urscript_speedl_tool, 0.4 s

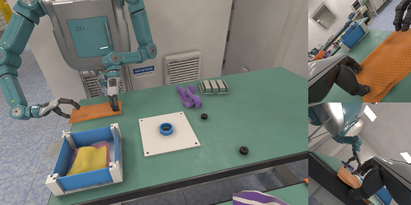R -429 483 653, 76 64 10, 64 -76 9, 55, tips 15 12 125, 21 82 126, 4 82 126. L -231 487 690, 0 100 0, -15 0 99, 50, tips 15 -15 125, 21 -79 125, 4 -79 126. Base. Camera 503, -5 57 82, 100 8 0

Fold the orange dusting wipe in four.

speedl(in_tool([0.000, 0.008, -0.007, 0.00, 0.00, 0.00]), a=5) # right
rq_move(107) # right
set_thumb([0.000, 0.000, 0.000]) # right
set_index([0.000, 0.000, 0.000]) # right
set_middle([0.000, 0.000, 0.000]) # right
speedl(in_tool([0.019, 0.000, -0.001, 0.00, 0.00, 0.00]), a=5) # left
rq_move(125) # left
set_thumb([0.002, 0.001, 0.000]) # left
set_index([0.000, 0.000, 0.000]) # left
set_middle([0.000, 0.000, 0.000]) # left
set_base([0.000, 0.000, 0.000])
